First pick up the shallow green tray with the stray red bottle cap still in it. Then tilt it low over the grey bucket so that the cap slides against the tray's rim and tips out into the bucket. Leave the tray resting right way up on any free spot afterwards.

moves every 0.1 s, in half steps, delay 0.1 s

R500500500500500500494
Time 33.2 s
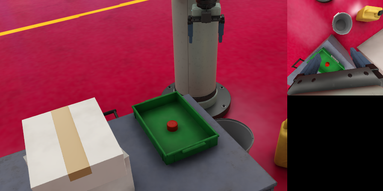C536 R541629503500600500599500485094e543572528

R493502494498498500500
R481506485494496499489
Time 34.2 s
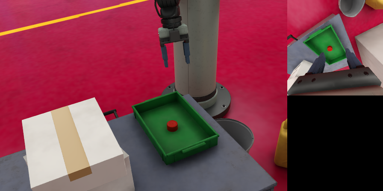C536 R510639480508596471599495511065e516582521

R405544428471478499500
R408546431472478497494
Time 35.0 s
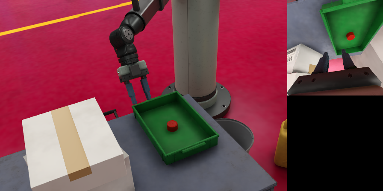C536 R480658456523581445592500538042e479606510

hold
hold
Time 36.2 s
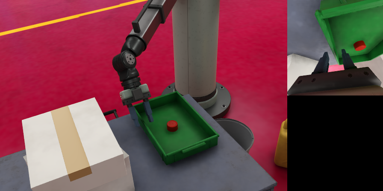C536 R481678450523580445592500539042e478626503

R500520498
R500510500
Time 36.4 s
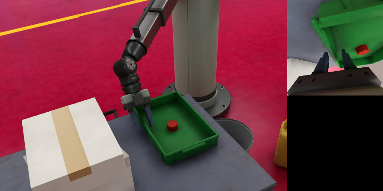C536 R481682449523580444592500539041e478629503

hold
R500502500500500500476
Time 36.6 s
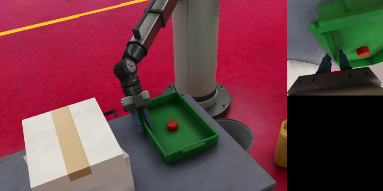C536 R481684449523580445592500539024e478631503

hold
hold
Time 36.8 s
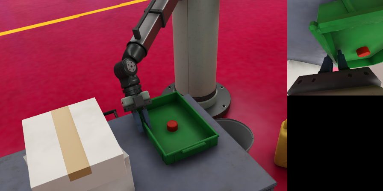C536 R481684449523580445592500539015e478631503

hold
R500498502
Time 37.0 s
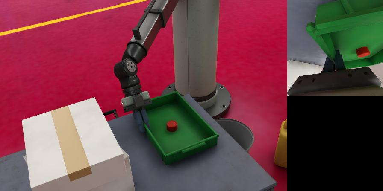C536 R481684449523580444592500539009e478631503

R500490502
R500478500
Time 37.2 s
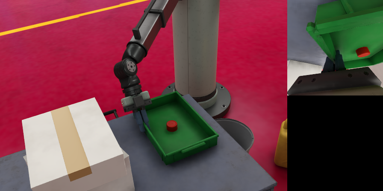C536 R481684449523580444592500539009e478631503

R500462500
R500448500
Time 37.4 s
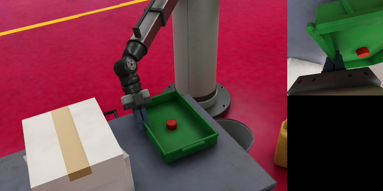C536 R481681449523580445592501539009e478629503

R500442500
R500448500
